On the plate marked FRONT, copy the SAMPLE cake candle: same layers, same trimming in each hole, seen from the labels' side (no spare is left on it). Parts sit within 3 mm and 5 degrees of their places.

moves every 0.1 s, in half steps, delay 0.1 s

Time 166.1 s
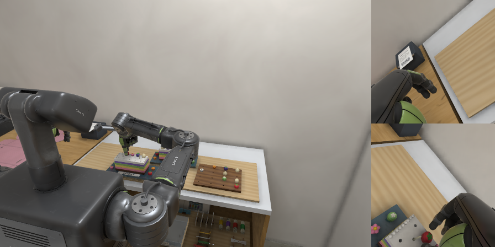C525 R434644479501600500489501599012t515528624i515567625m506543574r490540566l479539559e503601418 L356634476500600500476500403069t515495624i523411625m506412625r490460566l478461560e302608398

R569470497500506500500e547484483
R592478498500508500500e562488476
R603490495500508500500e569496470
R605504494500508500500e570506466
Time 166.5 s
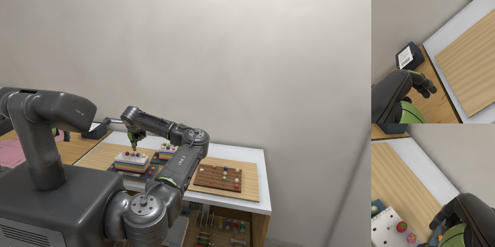C525 R450638478500600500494500600012t515528624i515567625m506543574r490540566l479539559e517598412 L356634476500600500476500403069t515495624i523411625m506412625r490460566l478461560e302608398

R605512494500510500500
R605516494500510500500
R606516496500510500500
R606514496500510500500
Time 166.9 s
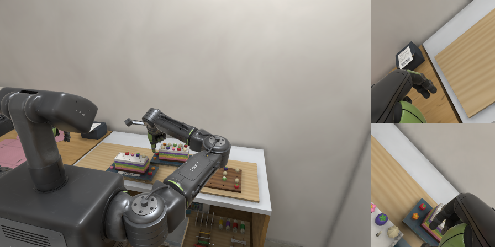C525 R470640477500600500500500600012t515528624i515567625m506543574r490540566l479539559e529601405 L356634476500600500476500403069t515495624i523411625m506412625r490460566l478461560e301608398

R606514496500508498500e549508456
R605514494500508498500e549504452
R603514495500510500500e541508456
R605516494500510500500e537512457
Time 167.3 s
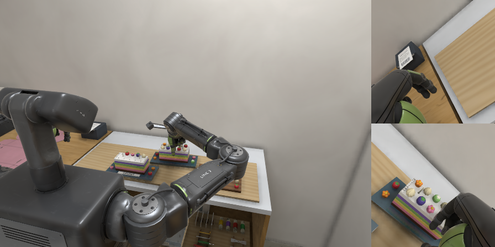C525 R492644476501600499507501600012t515528624i515567625m506543574r490540566l479539559e540603394 L356634476500600500476500403069t515495624i523411625m506412625r490460566l478461560e301608398

R605520494500510500500e535514455
R606516496502510500500e532510454
R605520494500510500500e526510461
R605520494500510500500e523510464
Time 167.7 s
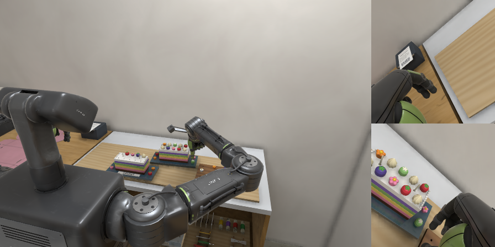C525 R515648475500600500515500599012t515528624i515567625m506543574r490540566l479539559e548606384 L356634476500600500476500403069t515495624i523411625m506412625r490460566l478461560e301608398

R603520495500508500500
R603520495500508500500
R603518495500510500500
R603520495500510500500
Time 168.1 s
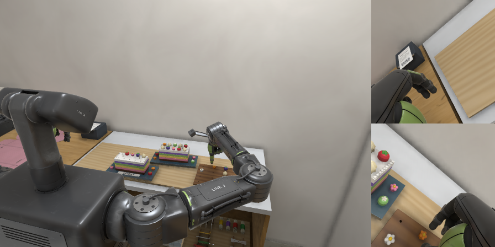C525 R538653474500600499521501598012t515528624i515567625m506543574r490540566l479539559e552608377 L356634476500600500476500403069t515495624i523411625m506412625r490460566l478461560e301609398

R598518496502510500500
R589518494502508498500e504504491
R570512494500506498500e501498496
R549506497500504500500
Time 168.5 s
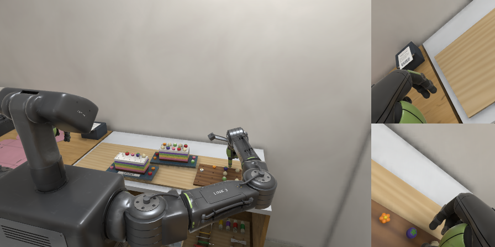C525 R561658472500600500528500596012t515528624i515567625m506543574r490540566l479539559e554610374 L356634476500600500476500403069t515495624i523411625m506412625r490460566l478461560e301608398

R524502499
R508500498
hold
hold
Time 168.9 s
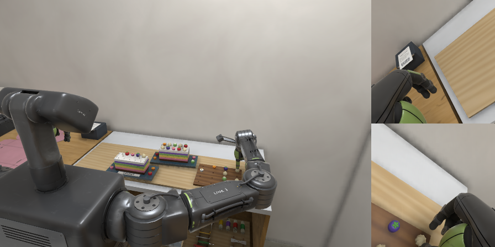C525 R566658472500600500530500596012t515528624i515567625m506543574r490540566l479539559e554610374 L356634476500600500476500403069t515495624i523411625m506412625r490460566l478461560e301608398

hold
hold
R498498498
hold
R498498498
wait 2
R500504498500508500500
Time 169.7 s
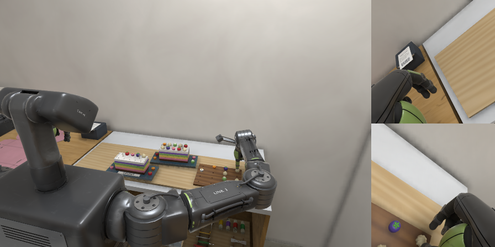C525 R566658472500600500530500596012t515528624i515567625m506543574r490540566l479539559e554610374 L356634476500600500476500403069t515495624i523411625m506412625r490460566l478461560e301608398

R499514496500514500500
R499522496
R500524498
R500518498
